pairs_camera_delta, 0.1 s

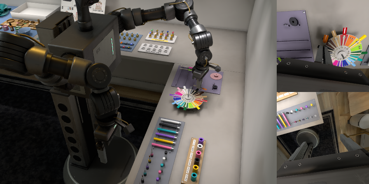R -94 188 943, 3 77 63, -34 60 -72, 110. L 338 -35 1516, 3 77 64, -56 54 -62, 4. Base. Camera 1023, -3 -77 -63

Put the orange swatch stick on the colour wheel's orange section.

R: position x=+0 y=+0 z=+0 | L: position x=-13 y=+43 z=-41 rotation rx=-0.4 ry=+3.0 rz=+2.2 grip=-2 | base forward=+0 left=+0 turn_left=+0.0
